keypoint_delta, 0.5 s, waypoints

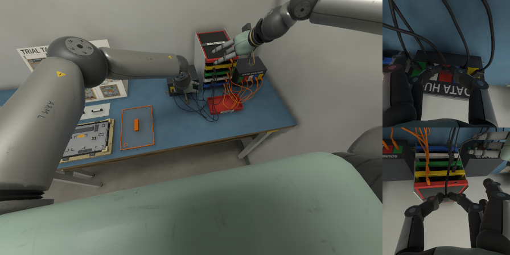R 176 381 581, -29 77 56, -93 -9 -36, 5, tips 0 -13 143, 23 77 145, 0 10 145, -23 78 145. L -42 593 570, -1 85 53, -99 8 -15, 8, tips 0 13 143, 23 -78 145, 0 -12 146, -23 -86 142. Base. Camera 659, 0 88 48, 100 0 0

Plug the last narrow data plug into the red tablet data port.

R500501501495499499504500502t500534477i500500500m500450453r500500500 L494500511507497505491499503t500465477i500500500m500552455r500498498 B500500500
